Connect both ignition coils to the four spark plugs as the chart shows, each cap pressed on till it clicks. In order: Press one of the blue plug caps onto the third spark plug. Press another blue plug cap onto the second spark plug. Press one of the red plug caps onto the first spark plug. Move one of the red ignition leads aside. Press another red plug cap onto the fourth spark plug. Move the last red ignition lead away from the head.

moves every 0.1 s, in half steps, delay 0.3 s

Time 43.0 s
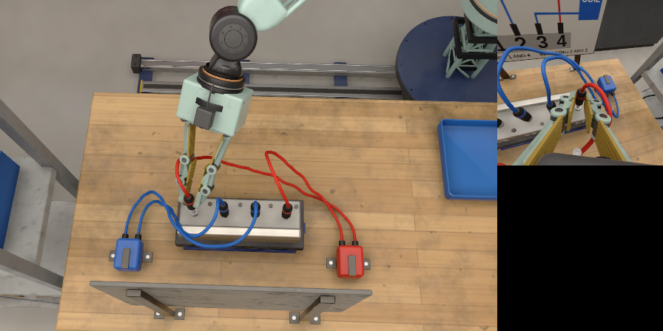C569 R470752334474571434407500537020e586650447

R500506503
R500514503
R499520501
R500522500
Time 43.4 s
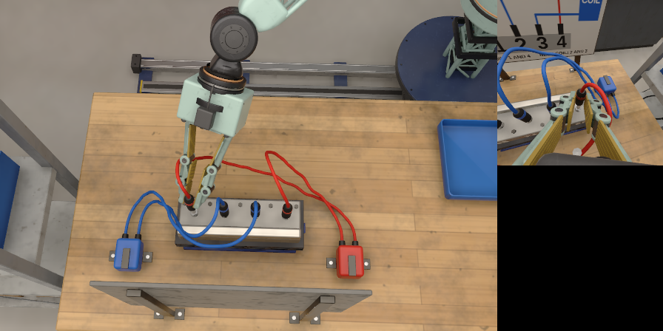C569 R470753334473570434407500537020e586650447

R500526500
R500528500
R500528500
R500528500
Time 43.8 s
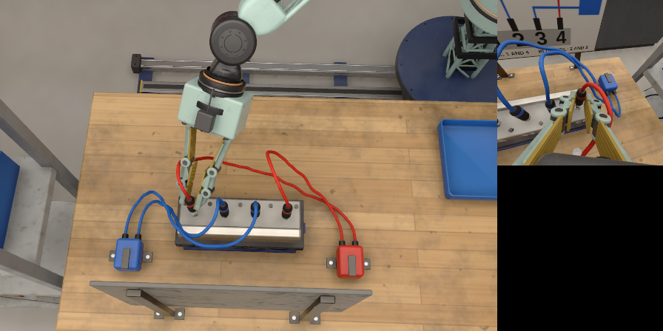C569 R470757334474570434407500537020e585651447

R500532500
R500532500
R501532501
R500530500
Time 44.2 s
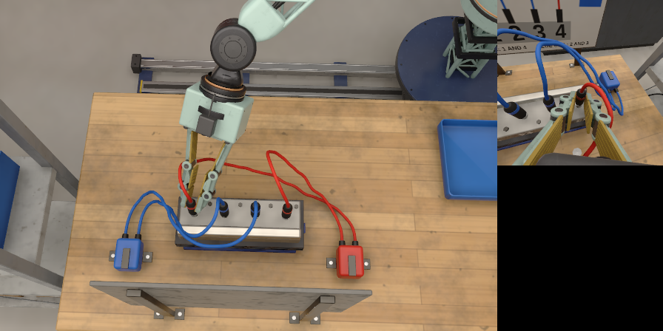C569 R470762334473570434407500537020e584654446

R501522501
R501520501
R501512501
R500504503
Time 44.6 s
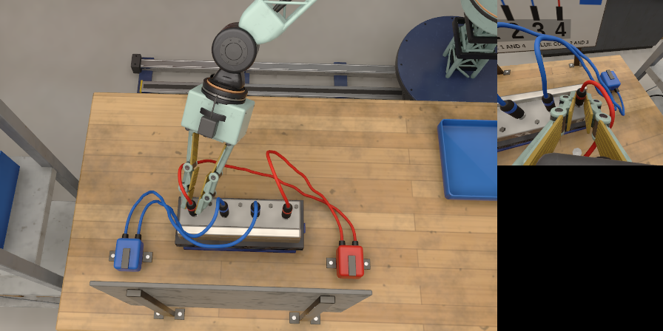C569 R470763334473569433407500538020e584655446

R500500503
hold
R501502501499500501500
hold
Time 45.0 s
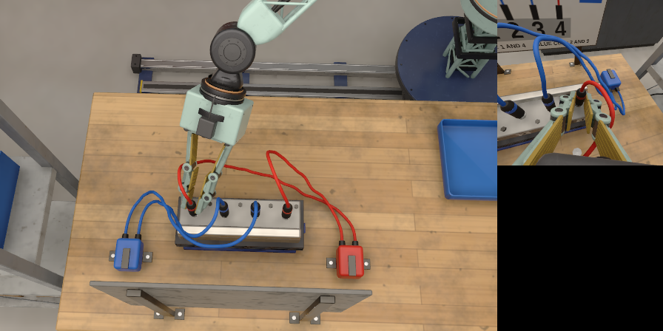C569 R470763334473570433407500537020e584655446

hold
R500502503
R500500500500500500500
hold
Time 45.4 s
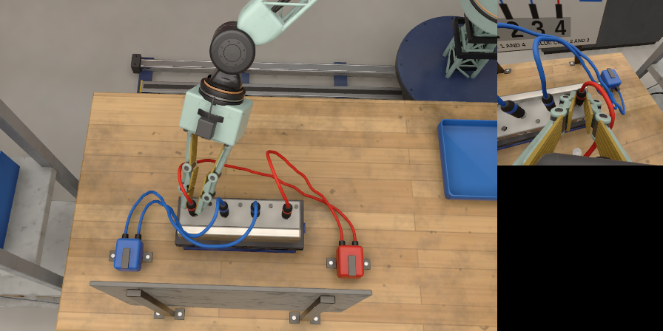C569 R470763334474572435407500537020e584655446

R500498500504500499500
hold
hold
hold
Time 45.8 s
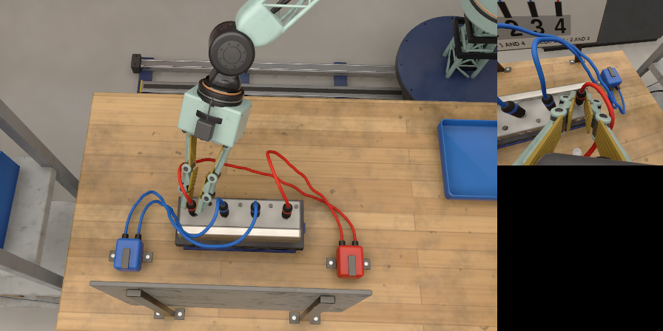C569 R470763334475573437407500537020e584656445

hold
R500500500
R500500500499500499520
hold
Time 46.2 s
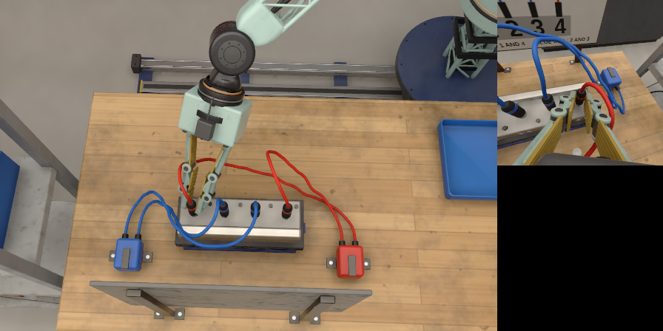C569 R470763334474572436407500537020e584656445

hold
hold
hold
hold
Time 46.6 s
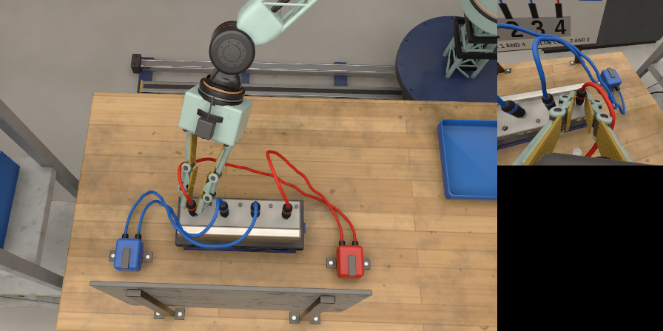C569 R470763334474572435407501537029e584655446

R502492509499500501500
R510476526
R517456546499500501500
R525438564
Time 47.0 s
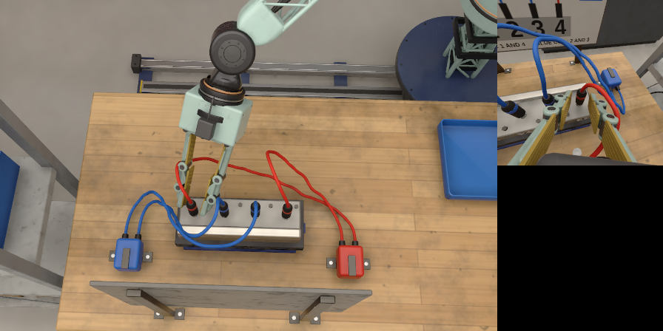C569 R470763334474571435407501537040e584655445

R529434574
R531432580
R533438581
R534442585
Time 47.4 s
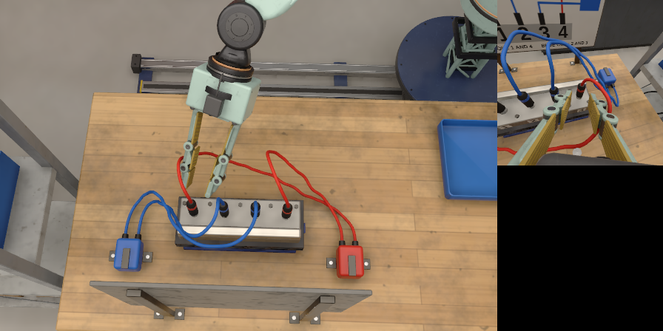C569 R474754344472570434408499538040e587643451

R534448583
R529462571
R521474554
R515486532
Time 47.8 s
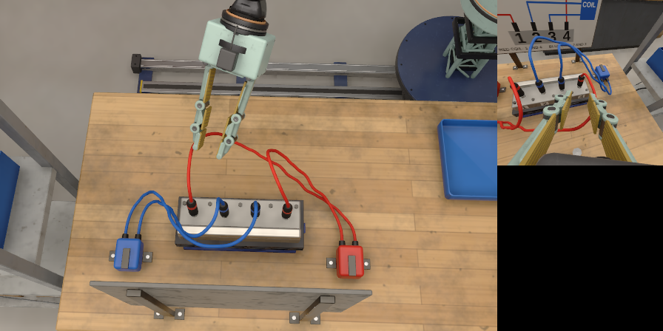C569 R481741360472569434408499538040e594625462

R509492519
hold
hold
hold
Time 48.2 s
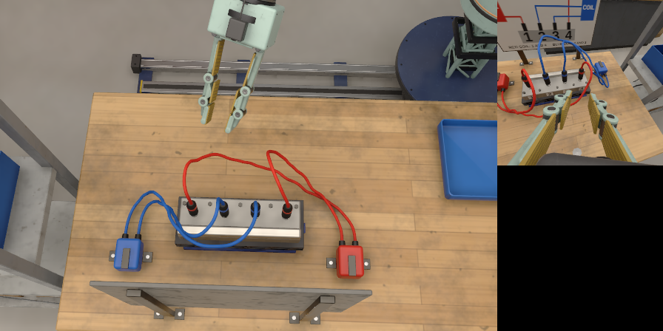C569 R485736370473570434407500538040e599616470

hold
hold
hold
hold
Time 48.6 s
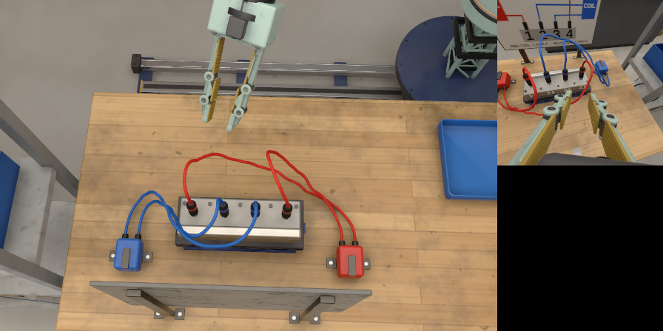C569 R485736371474571434407500537040e599616470

hold
hold
hold
hold
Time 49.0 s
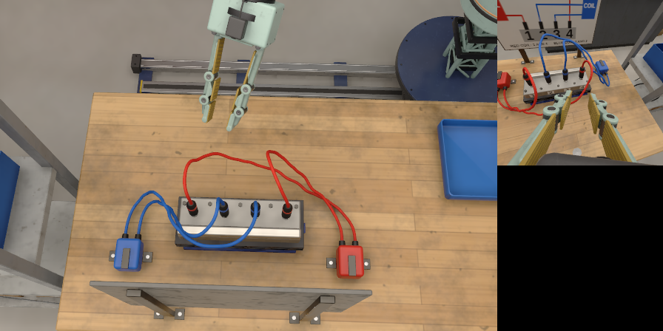C569 R485736371474571434407500537040e599616470

hold
hold
hold
hold
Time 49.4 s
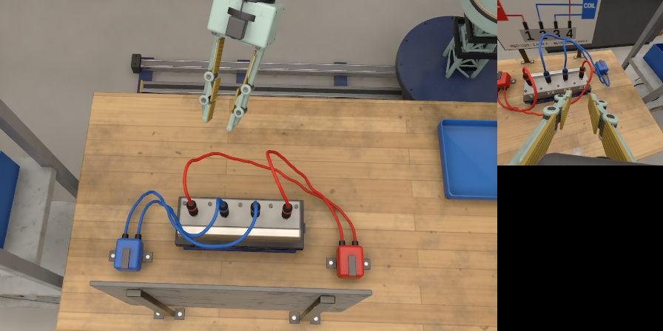C569 R485736371474571434407500537040e599616470

done
